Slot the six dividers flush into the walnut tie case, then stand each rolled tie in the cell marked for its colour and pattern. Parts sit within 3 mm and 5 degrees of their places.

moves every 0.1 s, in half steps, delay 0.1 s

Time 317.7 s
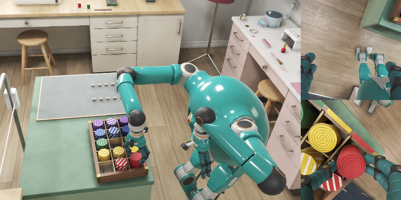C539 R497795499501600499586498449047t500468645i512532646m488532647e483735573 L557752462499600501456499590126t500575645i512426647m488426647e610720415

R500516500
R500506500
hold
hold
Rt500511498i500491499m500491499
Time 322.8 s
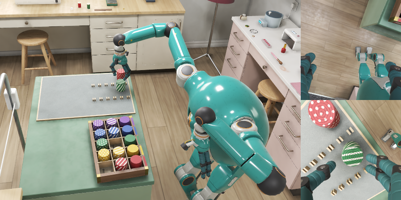C539 R470787651501600499589498455056t500463645i512536647m488536647e540719671 L557752462499600501456499590126t500575645i512426647m488426647e610720415

R507542499
R504550499
R501544499
R501526499
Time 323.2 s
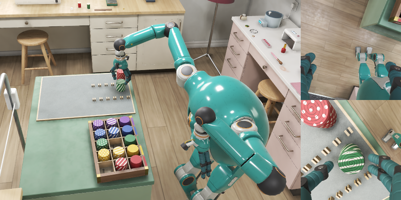C539 R471796650502600499589498455065t500458645i512540647m488540647e539719671 L557752462499600501456499590126t500575645i512426647m488426647e610720415

R501510501
hold
hold
Rt500504500i500496500m500496500
Rt500505500i500495500m500495500
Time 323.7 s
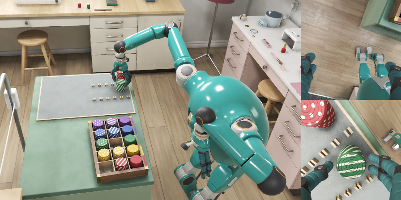C539 R471797650502600499589498455064t500459645i512540647m488540647e538718671 L557752462499600501456499590126t500575645i512426647m488426647e610720415

Rt500505500i500495500
Rt500505500i500495500m500495500
Rt500505500i500495500m500495500
Rt500505500i500495500m500495500
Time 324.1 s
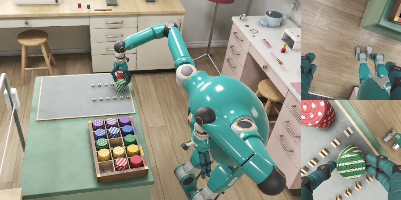C539 R471797650502600499589498455051t500465646i512534647m488534647e538718671 L557752462499600501456499590126t500575645i512426647m488426647e610720415

Rt500505500i500495500m500495500
Rt500503499i500498499m500498499
Rt500509498i500494499m500493499
Rt500515497i500490498m500489498
R500496500t500516496i500488497m500487497
R500470500t500516496i500487497m500487497
R500442500m500486497e511502503
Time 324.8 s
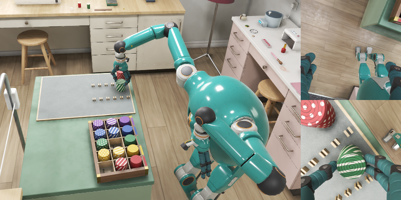C539 R471797650502600499589498455047t500468645i512532646m488532647e539718671 L557752462499600501456499590126t500575645i512426647m488426647e610720415

R501422499t500516496e513502505
R500418492e507500502
R500434459
R500458424501502499500
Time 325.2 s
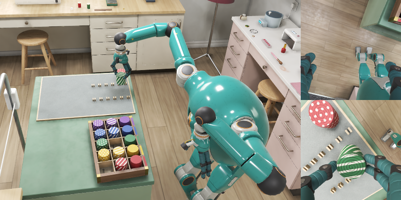C539 R471780649501600499589498454047t500468645i512532646m488532647e540718671 L557752462499600501456499590126t500575645i512426647m488426647e610720415

R501480401
R503494394500502500500
R503500391
R503502388
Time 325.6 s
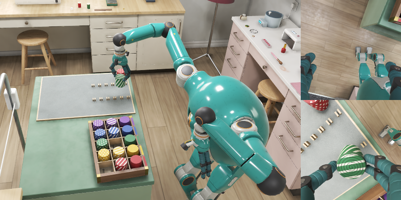C539 R471776628501600500588499453047t500468645i512532646m488532647e531719668 L557752462499600501456499590126t500575645i512426647m488426647e610720415

R502502390499502499500
R502500390
R503500391
R503500391499502501500
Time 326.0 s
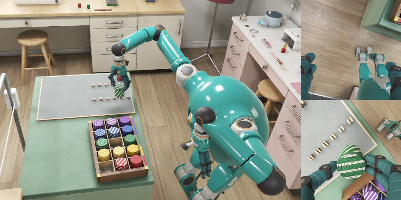C539 R471777604502600500588498452047t500468645i512532646m488532647e514722661 L557752462499600500456499590126t500575645i512426647m488426647e610720415

R504500390e422518442
R503500388499502499500e423512432
R502500390499502499500
R502500390
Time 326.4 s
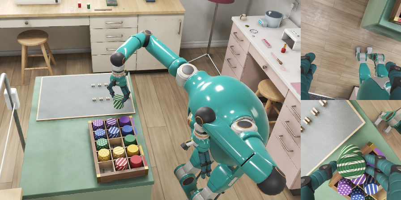C539 R472777580502600499587498451047t500468645i512532646m488532647e498726646 L557752462499600500456499590126t500575645i512426647m488426647e610720415

R503498391499502501500
R503500391
R503500391500502500500
R503500391e462504399
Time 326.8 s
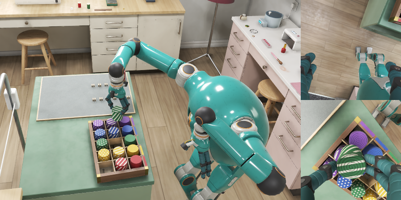C539 R472777556501600499587498450047t500468645i512532646m488532647e485728626 L557752462499600500456499590126t500575645i512426647m488426647e610720415

R503500391e470502400
R503502397499502501500e480502407
R502512419
R501520445
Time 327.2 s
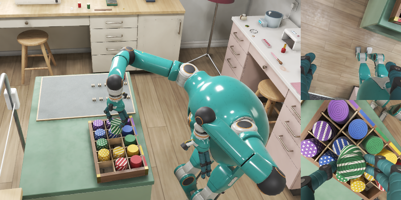C539 R472777534501600500586499449047t500468645i512532646m488532647e480729605 L557752462499600500456499590126t500575645i512426647m488426647e610720415

R501516472
hold
R500500500
hold
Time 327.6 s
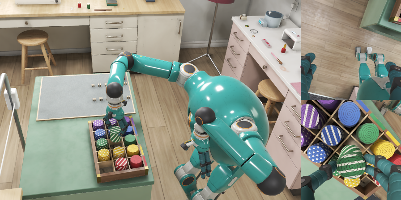C539 R472780528501600499586499449047t500468645i512532646m488532647e480730602 L557752462499600501456499590126t500575645i512426647m488426647e610720415

R500502500
R501522501
R503544503
R501552501
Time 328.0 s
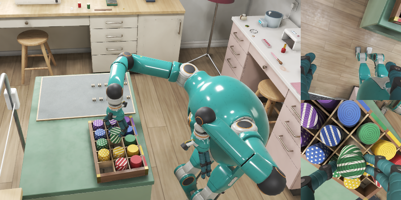C539 R473784529501600499586499449047t500468645i512532646m488532647e479732603 L557752462499600501456499590126t500575645i512426647m488426647e610720415

R500550500499500501500
R501546499
R500542500
R500534500
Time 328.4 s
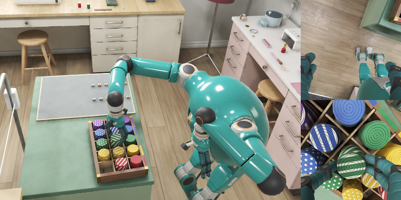C539 R473794528501600499586499449047t500468645i512532646m488532647e479737603 L557752462499600501456499590126t500575645i512426647m488426647e610720415

R500526500
R500512500
hold
hold
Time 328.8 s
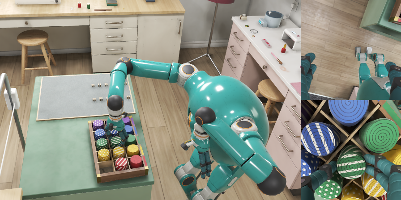C539 R473798529501600499586499449049t500466646i512533646m488533647e479739603 L557752462499600501456499590126t500575645i512426647m488426647e610720415

Rt500512497i500491498m500490498
Rt500504500i500497500m500497500
Rt500499500i500501500m500501500
Rt500498500i500502500m500502500
R500502500t500497500i500503500m500503500
Rt500497500i500503500m500503500
hold
Rm500501500
R500494500
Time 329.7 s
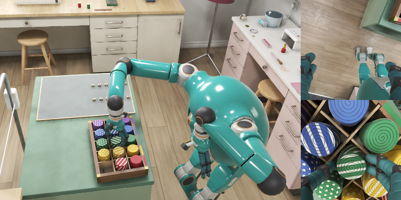C539 R473798529501600499586499449056t500463646i512536646m488536647e479739603 L557752462499600501456499590126t500575645i512426647m488426647e610720415

R500466500
R500438508
R498438540
R497456576501502499500
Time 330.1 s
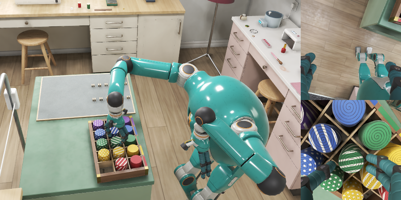C539 R473789530500600499586499449056t500463646i512536646m488536647e479734607 L557752462499600501456499590126t500575645i512426647m488426647e610720415

R495478600e522476597
R496494610500502500500
R497500612500502500500
R497502612501502499500
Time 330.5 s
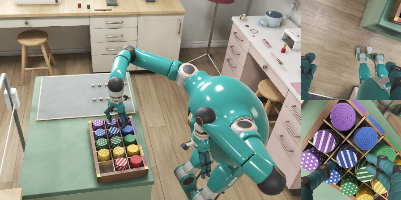C539 R472785552500600498585499448056t500463646i512536646m488536647e486731628 L557752462499600501456499590126t500575645i512426647m488426647e610720415

R496502610501504499500
R496502610
R495502613
R495500613500502500500
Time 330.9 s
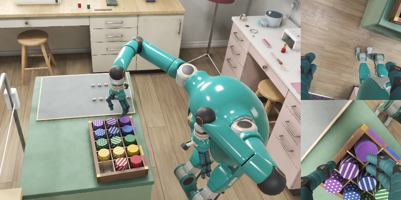C539 R471786576501600499584499446056t500463646i512536646m488536647e499728649 L557752462499600501456499590126t500575645i512426647m488426647e610720415

R496500610
R496500610503502500500
R496502610503502500500
R494502612500504500500
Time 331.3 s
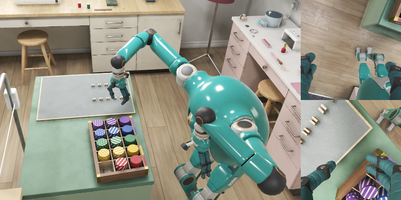C539 R471786600501600499583499445056t500463646i512536646m488536647e516722662 L557752462499600501456499590126t500575645i512426647m488426647e610720415

R495500613e574482536
R497500612501502499500
R496500610501502499500
R495502613
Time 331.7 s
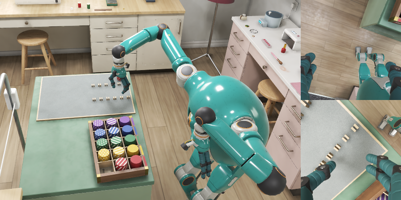C539 R470786624501600499582498443056t500463646i512536646m488536647e531718668 L557752462499600501456499590126t500575645i512426647m488426647e610720415

R497502612500502500500
R497502612501504501500e541496512
R494500612e531502510
R494500609500502500500
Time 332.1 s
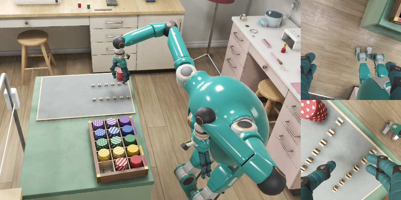C539 R470786648501600499581498441056t500463646i512536646m488536647e540717671 L557752462499600501456499590126t500575645i512426647m488426647e610720415

R496502610501502499500
R496502607
R496502593501502501500
R497500571e497508503
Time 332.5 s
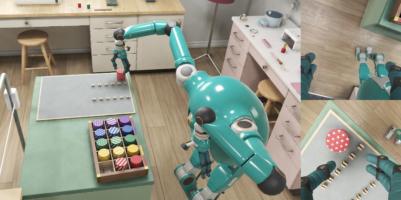C539 R469787672502600499580498440056t500463646i512536646m488536647e541717671 L557752462499600501456499590126t500575645i512426647m488426647e610720415

R500500541
hold
R499500501501502499500
hold
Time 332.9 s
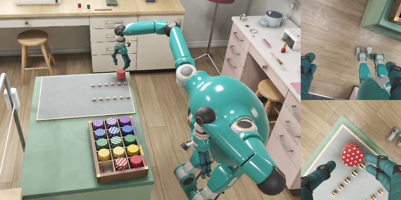C539 R469787679501600499580498440056t500463646i512536646m488536647e541718671 L557752462499600501456499590126t500575645i512426647m488426647e610720415

R500500500
R501504499t500496500i500504500m500504500
R503522497t500495500i500505500m500505500
R504542496m500504500
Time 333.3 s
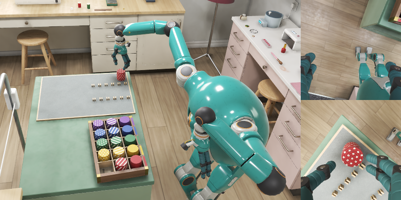C539 R469787679501600499580498439059t500461646i512538646m488538647e541718671 L557752462499600501456499590126t500575645i512426647m488426647e610720415

R503550497
R501544499
R501526499
hold
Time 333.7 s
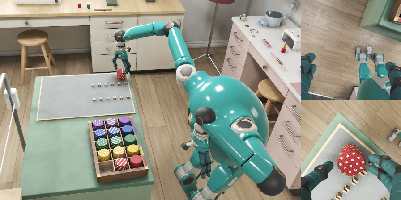C539 R469797679502600499580498439065t500458646i512541646m488540647e539718671 L557752462499600501456499590126t500575645i512426647m488426647e610720415

R500500500
hold
Rt500504500i500496500m500496500
Rt500505500i500495500m500495500
Rt500505500i500495500m500495500
Rt500505500i500495500m500495500
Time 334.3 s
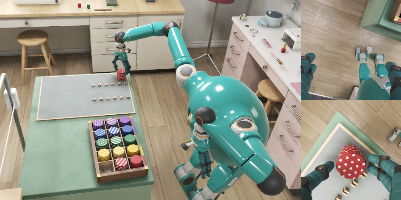C539 R469797679502600499580498439057t500462646i512537646m488537647e539718671 L557752462499600501456499590126t500575645i512426647m488426647e610720415

Rt500505500i500495500m500495500
Rt500505500i500495500m500495500
Rt500505500i500495500m500495500
Rt500501500i500499500m500499500
Rt500507498i500496499m500495499
Rt500513497i500492499m500491498
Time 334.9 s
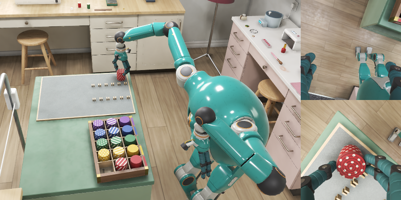C539 R469797679502600499580498439050t500466646i512533647m488533647e539718671 L557752462499600501456499590126t500575645i512426647m488426647e610720415

R500496500t500517496i500488498m500487497
R500472500
R500446500t500516496i500487497m500486497e514498503
R500426500e514498503
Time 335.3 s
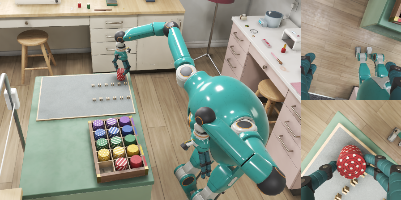C539 R469793679502600499580498439047t500468645i512532647m488532647e541718671 L557752462499600501456499590126t500575645i512426647m488426647e610720415

R499418493
R500432462
R500456429500502500500
R498480407
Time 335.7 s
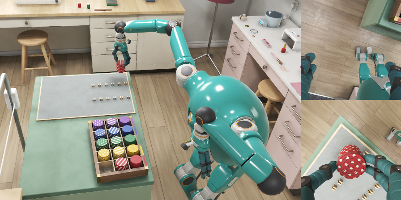C539 R469778673501600499579498439047t500468645i512532646m488532647e543716671 L557752462499600501456499590126t500575645i512426647m488426647e610720415

R499494395500502500500e490502498
R499500392499502499500e480506496
R497500394499502499500e473506495
R497500394e466506493
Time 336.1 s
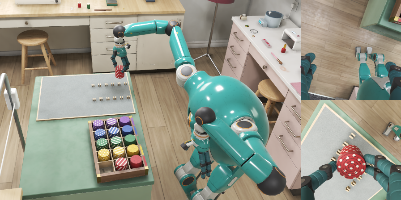C539 R469777651501600499578499438047t500468645i512532646m488532647e539716670 L557752462499600501456499590126t500575645i512426647m488426647e610720415

R499500392499502501500e459508491
R499500392499504501500
R499498392
R499500392499502499500
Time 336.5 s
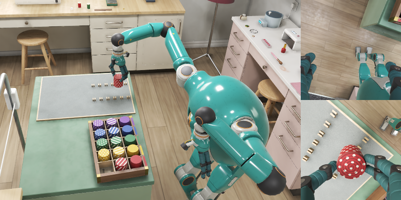C539 R468777628501600499577499436047t500468645i512532646m488532647e529718667 L557752462499600501456499590126t500575645i512426647m488426647e610720415

R497500394499502499500
R497500394499502499500
R497500394499504499500
R499500392
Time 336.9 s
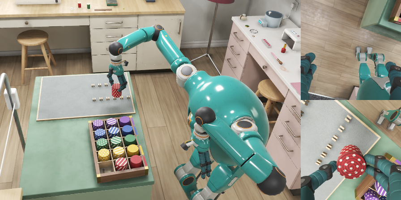C539 R467777605501600499576498435047t500468645i512532646m488532647e513723660 L557752462499600500456499590126t500575645i512426647m488426647e610720415

R499500392500502500500
R499500392499502501500
R499500392e433518431
R499500395500502500500e437510420
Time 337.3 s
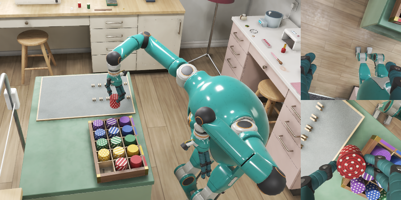C539 R467777581501600499575498434047t500468645i512532646m488532647e497728646 L557752462499600500456499590126t500575645i512426647m488426647e610720415

R497498394500504500500e441514416
R499500392e447514410
R499500392
R499500392500502500500
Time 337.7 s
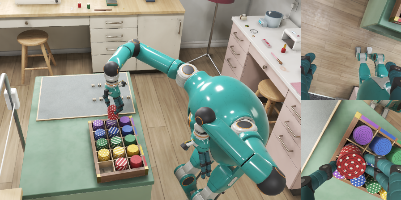C539 R466777558501600499574498432047t500468645i512532646m488532647e485731626 L557752462499600500456499590126t500575645i512426647m488426647e610720415

R499500392
R500500394497502500500
R499500392497504500500
R499500392
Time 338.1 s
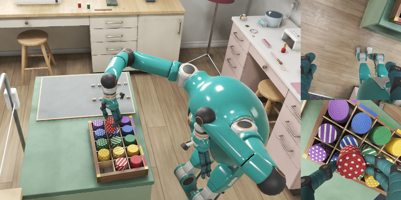C539 R466777535502600499572498431047t500468645i512532646m488532647e479732604 L557752462499600500456499590126t500575645i512426647m488426647e610720415

R499500392
R499500395499502501500
R499500395
R499500395499502501500
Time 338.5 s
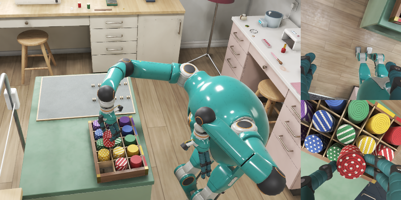C539 R465777512502600499571498430047t500468645i512532646m488532647e481732581 L557752462499600500456499590126t500575645i512426647m488426647e610720415

R500502400500502500500
R499512422
R498522448500502503500
R498516474
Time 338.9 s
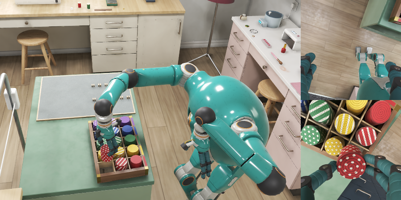C539 R465778493502600499570498429047t500468645i512532646m488532647e487733562 L557752462499600500456499590126t500575645i512426647m488426647e610720415

hold
R500500500
hold
R500504500
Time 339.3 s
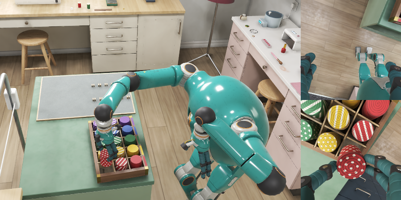C539 R465780491501600499570499428047t500468645i512532646m488532647e488733561 L557752462499600501456499590126t500575645i512426647m488426647e610720415

R497522500
R497544500
R499552499
R500550500
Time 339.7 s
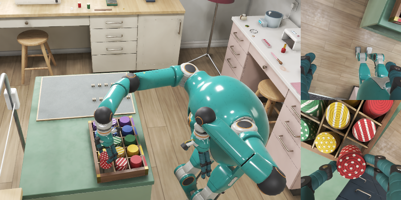C539 R464786491501600499570499428047t500468645i512532646m488532647e487737562 L557752462499600501456499590126t500575645i512426647m488426647e610720415

R500546500
R500542500
R501532499
R500526500
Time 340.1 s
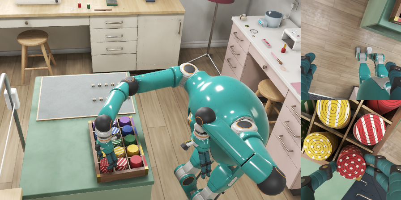C539 R464796491501600499570499428047t500468645i512532646m488532647e486742562 L557752462499600501456499590126t500575645i512426647m488426647e610720415

R500514500
hold
hold
R500500500
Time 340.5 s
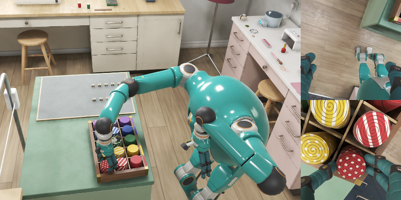C539 R464798491501600499570499429047t500467645i512531646m488532646e486743562 L557752462499600501456499590126t500575645i512426647m488426647e610720415

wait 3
Rt500514497i500490498m500489498
Rt500506499i500496499m500495499
Rt500499500i500501500m500501500
Rt500498500i500502500m500502500
Rt500497500i500503500m500503500
Rt500497500i500503500m500503500
hold
hold
R500498500
R500478500
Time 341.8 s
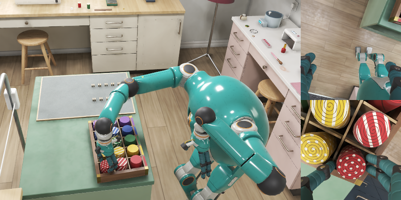C539 R464798491501600499570499429056t500463646i512536646m488536647e486743562 L557752462499600501456499590126t500575645i512426647m488426647e610720415

R500450500
R501424501
R505412506
R516412520
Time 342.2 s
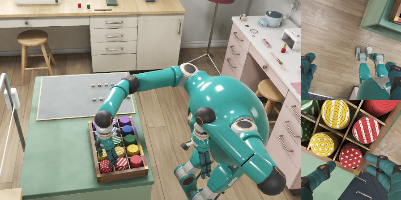C539 R465783491501600499570498429056t500463646i512536646m488536647e487735562 L557752462499600501456499590126t500575645i512426647m488426647e610720415

R532422538
R545436554
R553446563e482470569
R557454567e487460572 Le500500500
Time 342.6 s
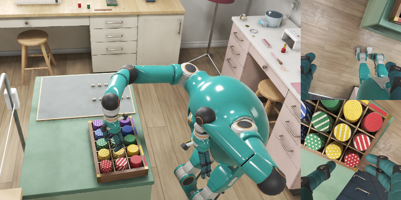C539 R474769502501600499570499428056t500463646i512536646m488536647e483728574 L557752462499600501456499590126t500575645i512426647m488426647e610720415

R558456566e493460569
R557460565e500454565
R553460560e506452560
R545466551e505468547
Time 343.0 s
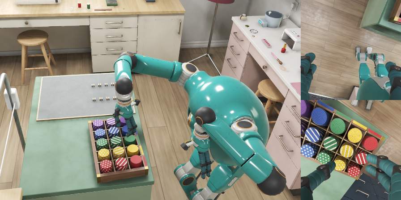C539 R486760515500600498570499428056t500463646i512536646m488536647e483718589 L557752462499600501456499590126t500575645i512426647m488426647e610720415

R535476538
R520488522
hold
hold
